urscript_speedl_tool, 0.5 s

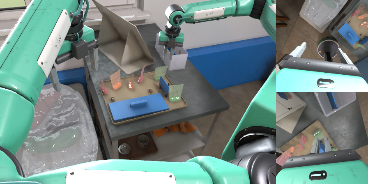R 174 592 896, 0 100 0, 100 0 -6, 17. L -145 371 455, 0 100 0, 66 0 75, 110. Base. Camera 1530, 3 68 73, 100 -5 0

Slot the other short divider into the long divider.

speedl(in_tool([-0.133, -0.026, 0.008, 0.00, 0.01, -0.69]), a=5) # right
rq_move(216) # right
speedl(in_tool([0.000, -0.001, 0.000, 0.00, 0.00, 0.00]), a=5) # left
rq_move(0) # left
set_base([0.000, 0.000, 0.000])
